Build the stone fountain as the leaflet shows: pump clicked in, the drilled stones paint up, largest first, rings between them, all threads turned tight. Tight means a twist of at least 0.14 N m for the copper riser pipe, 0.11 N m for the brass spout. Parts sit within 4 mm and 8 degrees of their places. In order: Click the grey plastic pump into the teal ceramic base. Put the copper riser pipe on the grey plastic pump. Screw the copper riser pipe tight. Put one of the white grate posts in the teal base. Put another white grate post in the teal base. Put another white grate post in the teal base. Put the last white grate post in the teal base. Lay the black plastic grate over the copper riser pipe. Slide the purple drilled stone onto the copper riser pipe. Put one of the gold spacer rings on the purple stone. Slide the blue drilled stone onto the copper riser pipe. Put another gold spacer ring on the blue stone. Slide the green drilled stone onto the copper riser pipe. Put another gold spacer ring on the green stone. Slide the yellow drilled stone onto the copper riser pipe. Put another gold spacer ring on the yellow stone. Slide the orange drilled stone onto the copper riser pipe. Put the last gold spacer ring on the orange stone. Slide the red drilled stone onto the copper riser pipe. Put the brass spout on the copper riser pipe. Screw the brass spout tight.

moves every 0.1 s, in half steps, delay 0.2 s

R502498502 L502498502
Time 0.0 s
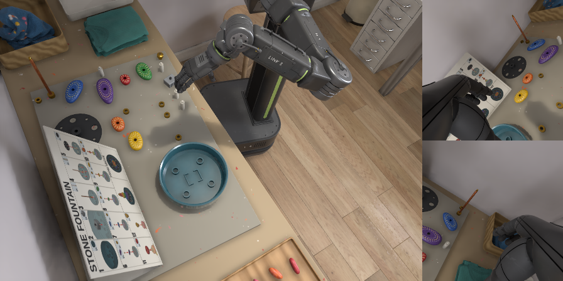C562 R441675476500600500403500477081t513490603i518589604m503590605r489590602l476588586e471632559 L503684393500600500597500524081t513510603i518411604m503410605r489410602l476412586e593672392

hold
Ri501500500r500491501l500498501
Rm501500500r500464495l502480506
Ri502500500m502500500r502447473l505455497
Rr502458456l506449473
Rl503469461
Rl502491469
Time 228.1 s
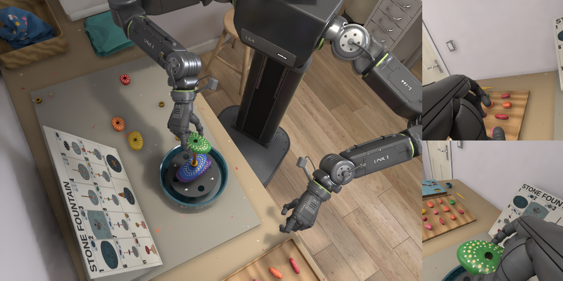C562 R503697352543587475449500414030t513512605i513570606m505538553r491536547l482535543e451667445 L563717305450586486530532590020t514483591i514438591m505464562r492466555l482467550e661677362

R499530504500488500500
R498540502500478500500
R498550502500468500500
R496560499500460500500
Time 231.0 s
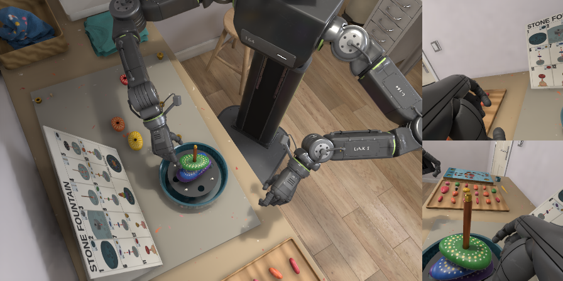C562 R487720359548588497495499400044t512501605i513577606m505537562r492534555l482533548e448677456 L545718332451587496539526588021t513484591i514438591m505464562r492466555l482467550e652686357

R381516614495548505500 L398518647512520498500
R378520616497550506500 L398524645512520498500
R380524616497550506500 L397528643512520500500e365578495
R380524616497552508500 L397532641514520500500e362572507
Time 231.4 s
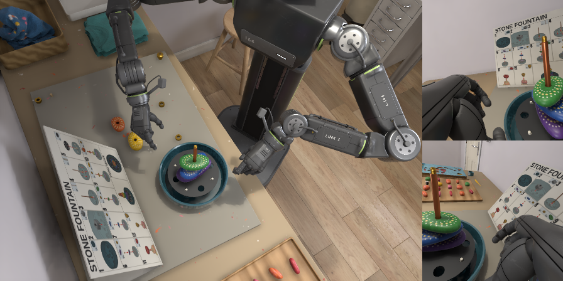C562 R471722373544589484473496404043t512501605i513577606m505537562r492534555l482533550e445674480 L531720353452587506547520586021t513484591i514438591m505464562r492466555l482467550e634698353

R380526616499552506500 L395538641514522498500e360566518
R382526617501552506500 L395540639514522498500e360562531
R384528617501550506500 L394544636514522498500e363556541
R386528619501550504500 L394548634512520498500e367550552
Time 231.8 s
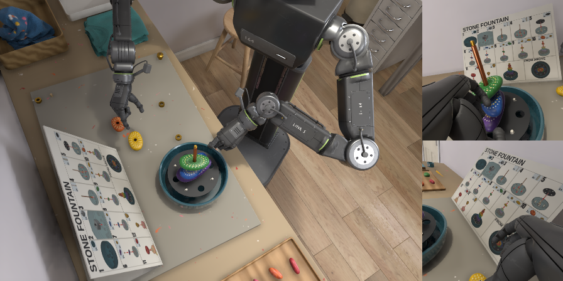C562 R451726391534589471447493415043t512501605i513577606m505537562r492534555l482533550e449672499 L514726375454587518557513581021t513484591i514438591m505464562r492466555l482467550e612709355

R386528619501550504500 L394552632512518498500e372544561
R390524618502546502500 L395558628510518497500e381538570
R399522613502540502500 L397564625510516497500e390534577
R416514595502530502500 L402576617508514497500e403530583
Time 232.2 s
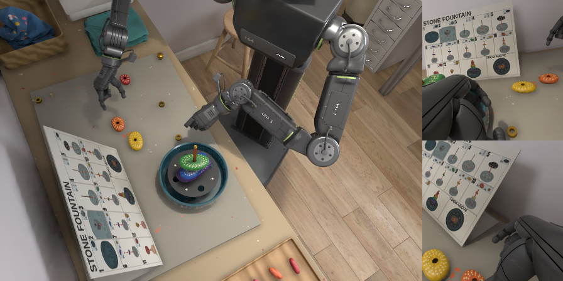C562 R431731410523590464426492433043t512501605i513577606m505537562r492534555l482533550e454668512 L496734397458586529565506575021t513484591i514438591m505464562r492466555l482467550e591717364

R435508572500520502500 L412584607508512499500e417528583
R462504543500512500500 L430580583506508499500
R483500522 L451570558
L473546531
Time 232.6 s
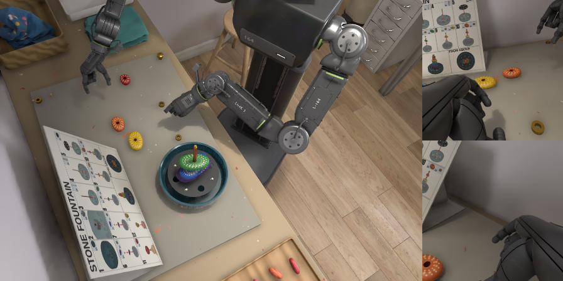C562 R418734424517590461416492446043t512501605i513577606m505537562r492534555l482533550e457666518 L481746416462585536571502570021t513484591i514438591m505464562r492466555l482467550e577721377

hold
hold
L502502500
hold
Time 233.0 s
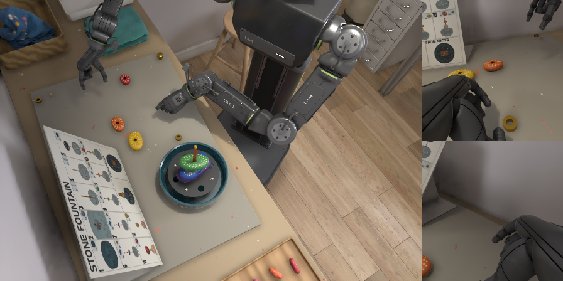C562 R416734426516590460415492447043t512501605i513577606m505537562r492534555l482533550e457666518 L476753422463585538572501569021t513484591i514438591m505464562r492466555l482467550e574723382

hold
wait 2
R506498499
R507498497
hold
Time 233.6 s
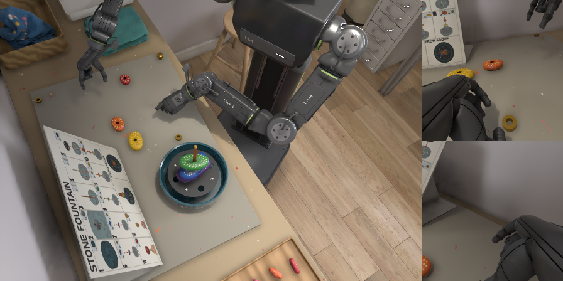C562 R416734426516590460415492447043t512501605i513577606m505537562r492534555l482533550e457666518 L476754422463585538572501569021t513484591i514438591m505464562r492466555l482467550e574723382

hold
hold
hold
L497506504502502500500
L493516509
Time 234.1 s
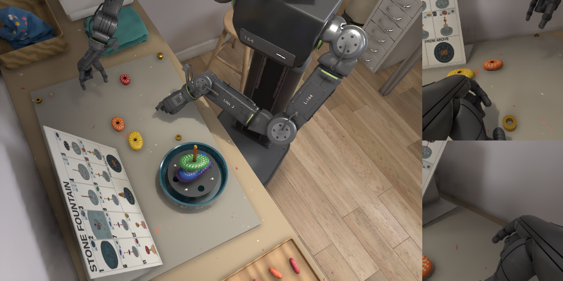C562 R417734426516590460415492447043t512501605i513577606m505537562r492534555l482533550e457666518 L476754422463585538572501569021t513484591i514438591m505464562r492466555l482467550e574723382

L488528514
L485536518
L485536518
L488532514500498500500t500497500i500503500
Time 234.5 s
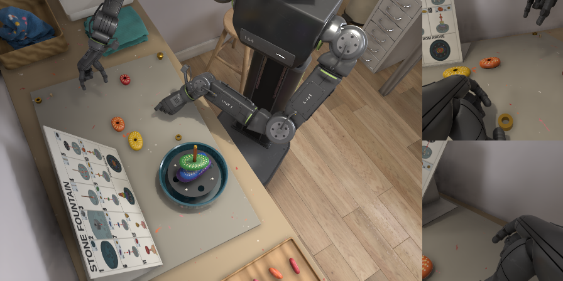C562 R417734426516590460415492447043t512501605i513577606m505537562r492534555l482533550e457666518 L474757423463585539573500569021t513484591i514438591m505464562r492466555l482467550e573724384

L492520511t501495500i501505500
L499512506500500500500
Lt501497500i501505500
L502500500t500498500i500505500
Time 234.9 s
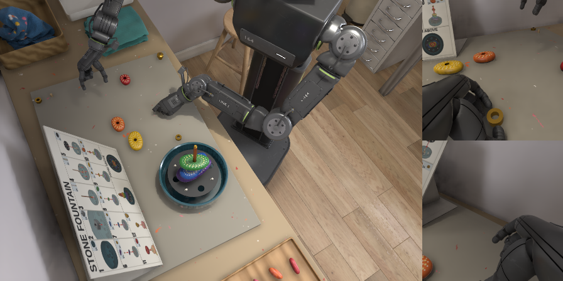C562 R416734426516590460415492447043t512501605i513577606m505537562r492534555l482533550e457666518 L472762425463585539572500569015t514480591i514442591m505464562r492466555l482467550e572725387

Lt500498500i500505500
Lt500497500i500505500
Lt500497500i500505500
Lt500500499i500501499
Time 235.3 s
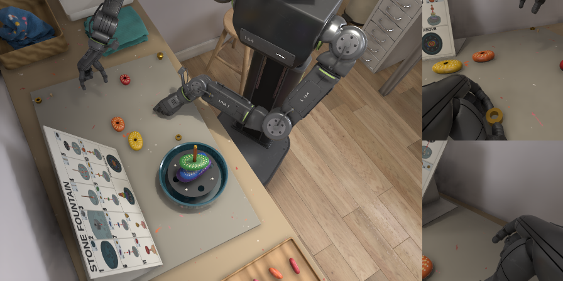C562 R417734426516590460415492447043t512501605i513577606m505537562r492534555l482533550e457666518 L472762425463585539572500569010t514478591i515447592m505464562r492466555l482467550e572725387

Lt500497498i501503497m500500499r500500499l500500499
Lt500494497i501506496m500500497r500500497l501500498
hold
Lt500494498i501507497m500500497l501500498
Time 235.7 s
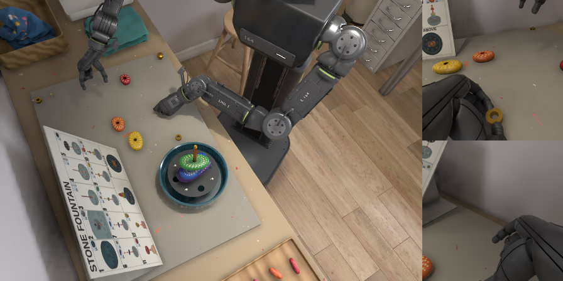C562 R416734426516590460415492447043t512501605i513577606m505537562r492534555l482533550e457666518 L472762425463585539572500569008t514477590i515448591m505464561r492466554l482467549e572725387

L502494500m500500497r500500498l501500498
L504480499r500500498e493490489
L507460495t501495498m500500497r500500498l500500498
L517434478e502476460
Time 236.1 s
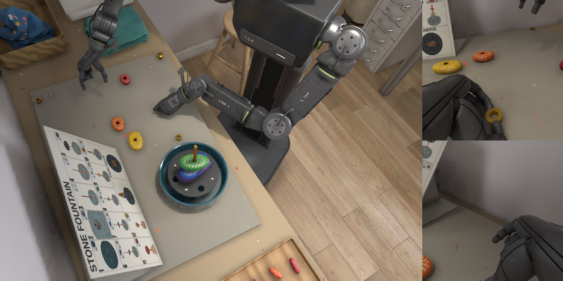C562 R416734426516590460415492447043t512501605i513577606m505537562r492534555l482533550e457666518 L472760425463585539572500569008t514476590i515447591m505464557r492467551l483467546e572725387

L530412458m500500498r500500498l500500498e506458430
L544396432e519446408
L553388413m500499498r500499498l500499499e533442400
L556382403e542440403
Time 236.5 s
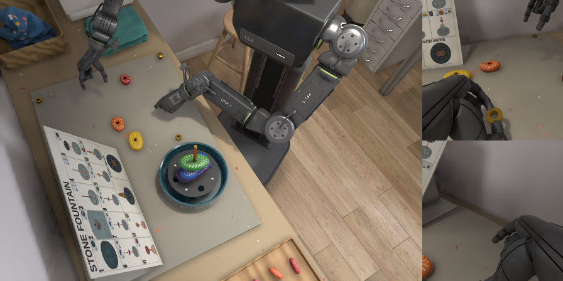C562 R416734426516590460415492447043t512501605i513577606m505537562r492534555l482533550e457666518 L475749420463585539572500569008t515476590i515447591m505464554r492467549l482467545e573719378

L553378396e544432407
L547376396e542408403
L546376393i501508497r500499499l500499499e543402409
L544376391e550404418
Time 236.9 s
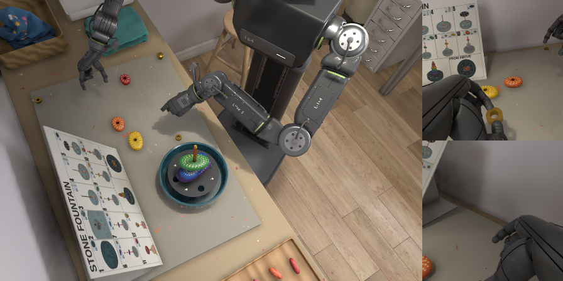C562 R417734426516590460415492447043t512501605i513577606m505537562r492534555l482533550e457666518 L484728402463584539572500569009t515476590i515447591m505463553r492466548l482466544e580709362

L544380387e556412431
L545382385e563418440
L547386381t499494497r499499499
L550392378
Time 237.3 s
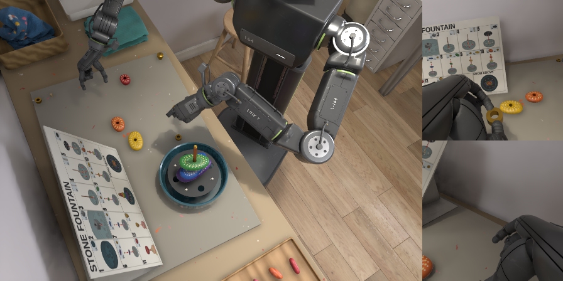C562 R417734426516590460415492447043t512501605i513577606m505537562r492534555l482533550e457666518 L491710384463585539572500569008t515476591i515448592m505463553r492465547l482465543e588695350

L552404374
L557430371
L556460375
L547496400
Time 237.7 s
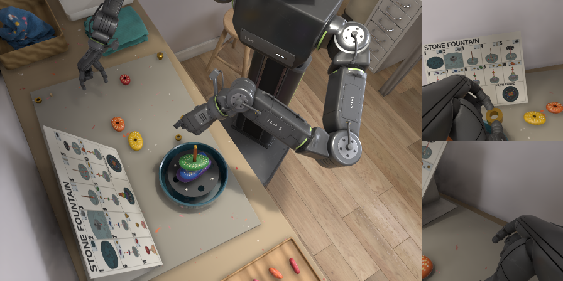C562 R417734426516590460415492447043t512501605i513577606m505537562r492534555l482533550e457666518 L497697366463585539572500569008t514476590i515448592m505463553r491464547l482465543e600685344

L534518432
L519524464
L510516483
hold
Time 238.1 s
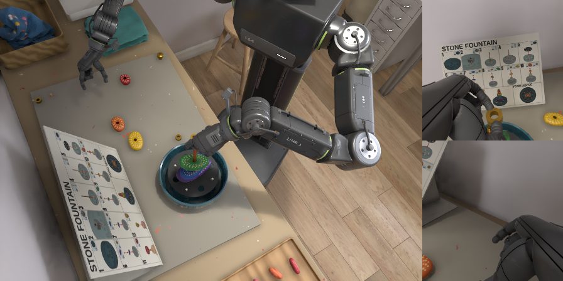C562 R417734426516590460415492447043t512501605i513577606m505537562r492534555l482533550e457666518 L503697353463584539573500569008t514476590i515448592m505463553r491464547l482465543e608685344

hold
hold
L504504501
L504510501
L504518501
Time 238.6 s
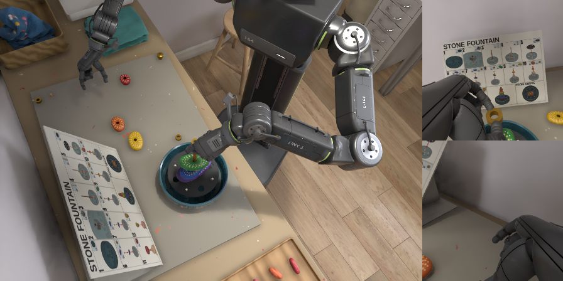C562 R417734426516590460415492447043t512501605i513577606m505537562r492534555l482533550e457666518 L503698352463585539573500569008t514476590i515447592m505463553r491464547l482465543e609685344

L504524501t501495498l500499500
L504530501
L504536501
L504554501e513520506
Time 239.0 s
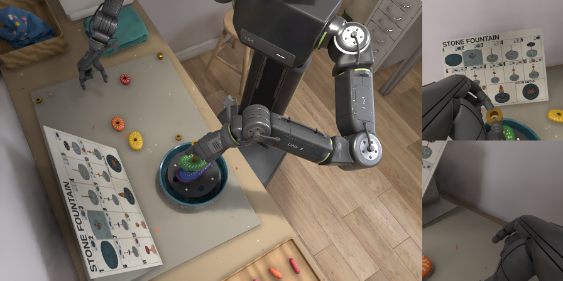C562 R417734426516590460415492447043t512501605i513577606m505537562r492534555l482533550e457666518 L504702352464585539573500569008t514476591i515448592m505463553r491464547l481465543e610687344

L504574501
L504590501
L504596501
L504584501
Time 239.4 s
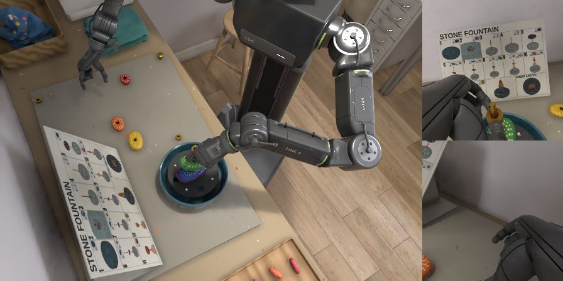C562 R417734426516590460415492447043t512501605i513577606m505537562r492534555l482533550e457666518 L504712352464585539573500569008t515476591i515448592m505463553r491464547l481464543e611691346

L504564501498498502500t500496498i501506497
L502538502t500499499i500502499
L502518502500500502500t500501500i500499500
L502506500500502500500t500502500i500499500
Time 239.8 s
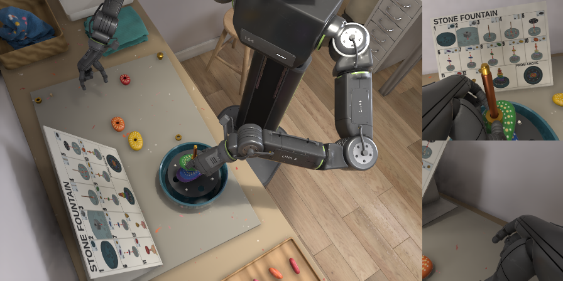C562 R417734426516590460415492447043t512501605i513577606m505537562r492534555l482533550e457666518 L504724352463585538572500569009t515476591i515447592m505463553r491464547l481464543e613697348

Lt500503500i500498500
Lt500503500i500498500
Lt499505500i499493499m500500501r500501501l500501501
Lt499505500i499493499m500501505l501502504
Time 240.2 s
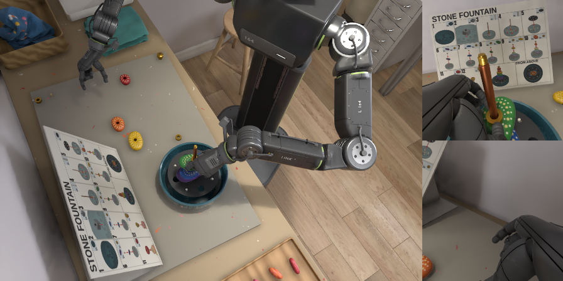C562 R417734426516590460415492447043t512501605i513577606m505537562r492534555l482533550e457666518 L504725352463585539573500569013t515479591i515445592m505463553r491464547l481464543e613697348

Lt499503500m500500505r500500504l500501503
R504498499t500499500i500501500 L504496499m500500505r500501504l501501504
R514502490 L514488490m500500505r500501506l501501503
R528508476 L530476476498498502500
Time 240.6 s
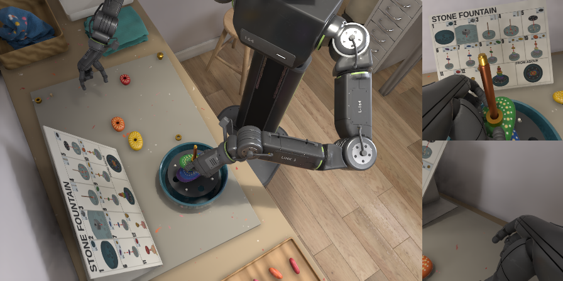C562 R417734426516590460415492447044t512501605i513578606m505537562r492534555l482533550e457666518 L504725352463585539573500569020t514484591i514438591m505463558r491465550l481466547e613697348

R551514453500502498500 L555468453493492503500r500500504l500500501
R572520432501506496500 L580466435491486505500m500500501l500500501
R593524414499512494500 L605474418485478508500l500500501e606470509
R604526406497518492500 L624480407480470509500e622468520
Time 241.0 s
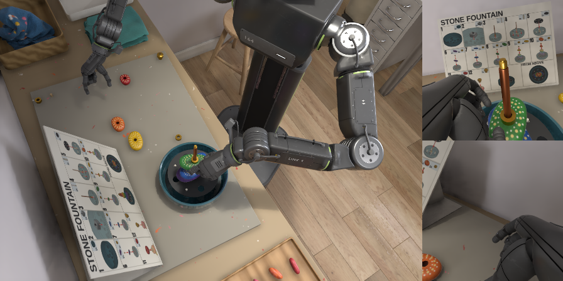C562 R423736419517590461415493448045t512500605i513578606m505537562r492534555l482533550e455667515 L510721346461585535570503571020t514484591i514438591m505463562r491466555l482467549e620694348

R609528400493522491500 L637486402477466509500e629466531
R609530398493524491500 L641488401475462508500e624464538
R601532403493524491500 L643490403473460506500
R585536413493524491500 L641492405473460504500
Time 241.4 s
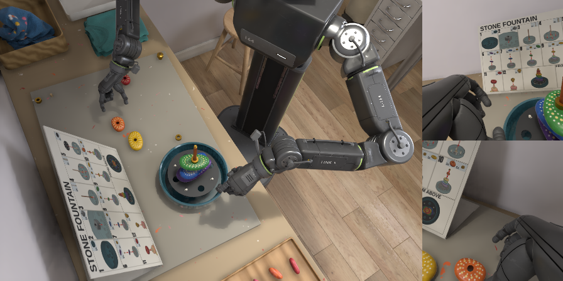C562 R441742402517589457409497459045t512500605i513578606m505537562r492534555l482533550e450674503 L533718327451586514554517582020t513484591i514438591m505463562r491466556l482467550e640689351

R562540432495518493500 L638492409473462502500
R539540451497512495500e496538431 L632492412476464501500
R522530473 L609492427482472499500
R510516487 L583492445488480498500
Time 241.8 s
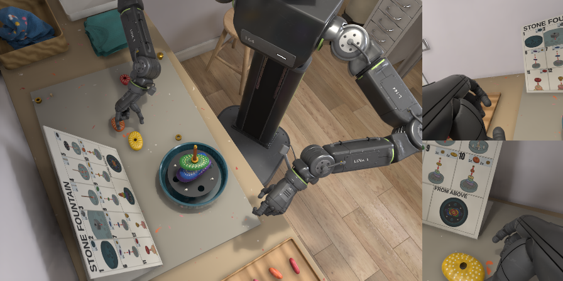C562 R450747391516587453405500468045t512500605i513578606m505537562r492534555l482533550e448683488 L552717313449586494538528588020t513484591i514438591m505463562r491466556l482467550e656682359

L549494467
hold
hold
hold
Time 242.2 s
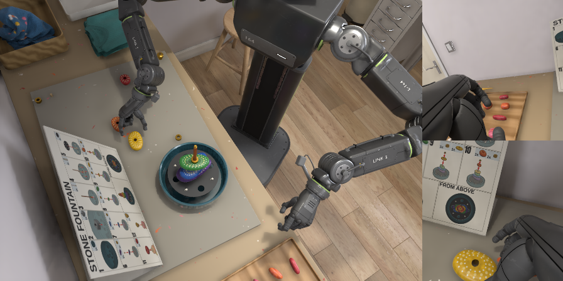C562 R451749389516587453405500469045t512500605i513578606m505537562r492534555l482533550e448684485 L562716306450585486530533590020t513484591i514438591m505463562r491466556l482467550e661678362

hold
L502498502
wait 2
R497500504
L499500504
hold
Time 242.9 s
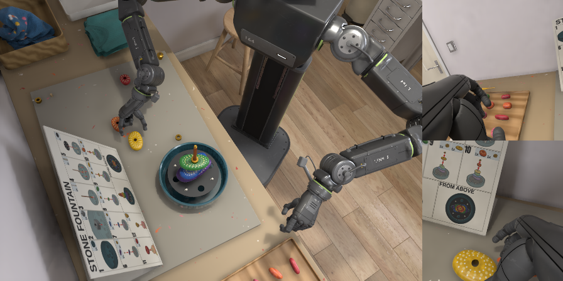C562 R451749390516587453405500469045t512500605i513578606m505537562r492534555l482533550e448684486 L563716305450585486530533590020t513484591i514438591m505463562r491466556l482467550e661678362

hold
L500498502
R500498502
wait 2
R503508496
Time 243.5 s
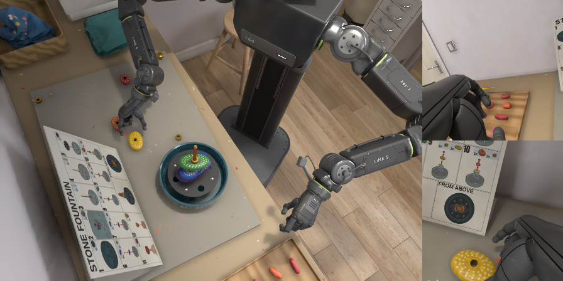C562 R451749390516587453405500469045t512500605i513578606m505537562r492534555l482533550e448684486 L563716305450585486530533590020t513484591i514438591m505463562r491466556l482467550e661678362

R505520493
R508532485
R509538481t500502500i500498500
R509538481t500504500i500496500
R507532483
